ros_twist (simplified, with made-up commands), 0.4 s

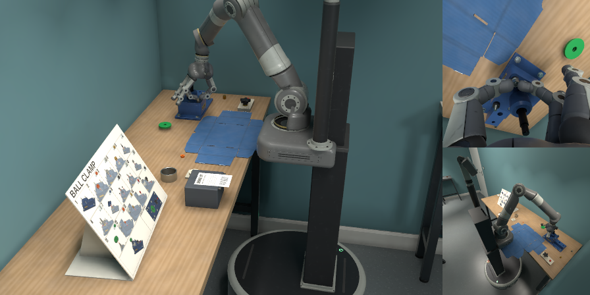R 501 -268 88, 10 6 -99, 83 54 12, 6, tips 0 -17 158, 30 98 175, 0 12 160, -30 103 173. Base. Camera -110 1823 953, 21 -87 -45, -97 -23 -1

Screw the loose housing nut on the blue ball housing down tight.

twist: {linear: {x: 0.000, y: 0.000, z: 0.000}, angular: {x: 0.00, y: 0.00, z: 0.00}}
gripper: {position: 0.000}
thumb: {thumb_x: 0.000, thumb_y: 0.000, thumb_z: 0.000}
index: {index_x: 0.000, index_y: -0.003, index_z: 0.000}
middle: {middle_x: 0.000, middle_y: 0.000, middle_z: 0.000}
ring: {ring_x: 0.000, ring_y: 0.000, ring_z: 0.000}
cmd_vel: {linear: {x: 0.000, y: 0.000}, angular: {z: 0.000}}
